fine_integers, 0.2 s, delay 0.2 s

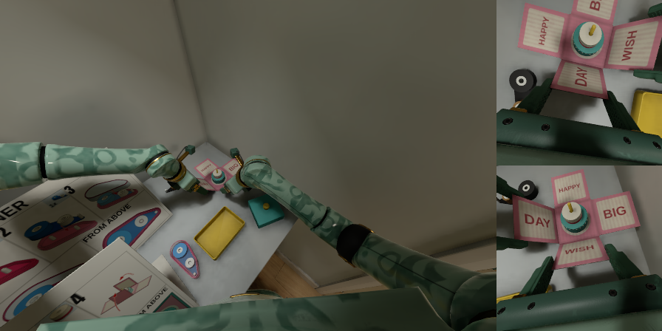R 498 27 61, 42 39 -82, 68 -73 0, 83. L 500 160 61, 24 -26 -94, -74 -67 0, 83. Base. Camera 133 -6 597, 64 -5 -77, -8 -100 0
49809,2740,6141,-26146,-10300,-8146,8324,49997,16010,6090,27037,-11968,4894,8317,0,0,0

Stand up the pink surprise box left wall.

49773,2671,6110,-26172,-10314,-8031,7789,50031,16011,6039,27041,-11969,4890,9717,7,18,1
